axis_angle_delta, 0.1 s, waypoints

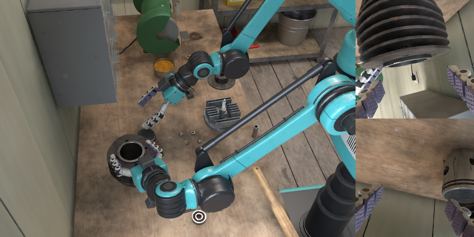R 767 -136 976, 72 3 -70, -5 100 0, 94. L 812 65 1036, 33 -87 -37, 94 35 0, 94. Camera 772 733 1877, -9 -68 -73, -99 13 0

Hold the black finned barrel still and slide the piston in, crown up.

right position: -1.9 4.2 0.3; rotation: -0.04 0.99 -0.14 0.9
left position: 0.0 0.0 -0.1
